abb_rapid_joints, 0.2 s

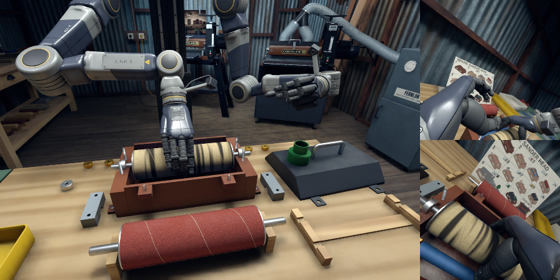R joints 18 56 -97 98 19 -83 83, 451 10 80, 0 0 -100, 100 3 0, 94, tips 15 -8 124, 21 101 126, 4 101 125, -12 101 122, -28 101 104. L joints 55 17 -18 84 99 -93 -14, 450 234 240, 0 -98 -21, -93 8 -37, 45, tips 15 -17 124, 23 -77 125, 6 -77 125, -10 -40 66, -21 -39 59. Torso joints 678. Base. Camera 931 -14 397, -86 16 -48, 18 98 0
T_ROB_R: MoveAbsJ [18.4,56.5,-97.4,98.1,18.9,-83.3,83.5], vmax, fine, tool0;
T_ROB_R: g_MoveTo 94.2;
T_ROB_R: Set_thumb [14.7,-7.9,124.0];
T_ROB_R: Set_index [21.0,101.4,125.7];
T_ROB_R: Set_middle [4.3,101.3,125.3];
T_ROB_R: Set_ring [-12.2,101.3,121.8];
T_ROB_R: Set_little [-27.7,100.9,104.2];
T_ROB_L: MoveAbsJ [55.3,17.1,-17.6,83.9,98.9,-92.9,-14.5], vmax, fine, tool0;
T_ROB_L: g_MoveTo 44.6;
T_ROB_L: Set_thumb [15.1,-17.3,124.0];
T_ROB_L: Set_index [23.4,-76.5,125.0];
T_ROB_L: Set_middle [5.9,-77.1,124.7];
T_ROB_L: Set_ring [-9.8,-40.0,66.0];
T_ROB_L: Set_little [-21.4,-39.3,59.5];
Set_torso [678.1];
Set_base [0.0,0.0,0.0];

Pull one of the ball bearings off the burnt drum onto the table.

T_ROB_R: MoveAbsJ [18.5,55.6,-98.2,97.3,17.8,-82.4,83.8], vmax, fine, tool0;
T_ROB_R: g_MoveTo 93.7;
T_ROB_R: Set_thumb [14.8,-7.3,123.9];
T_ROB_R: Set_index [21.0,101.9,125.6];
T_ROB_R: Set_middle [4.3,101.1,125.3];
T_ROB_R: Set_ring [-12.2,101.4,121.7];
T_ROB_R: Set_little [-27.7,100.8,104.2];
T_ROB_L: g_MoveTo 45.0;
T_ROB_L: Set_thumb [15.2,-16.9,124.0];
T_ROB_L: Set_index [23.4,-76.7,125.0];
T_ROB_L: Set_middle [5.9,-77.3,124.8];
T_ROB_L: Set_little [-21.3,-39.3,59.6];
Set_base [0.1,0.0,0.0];
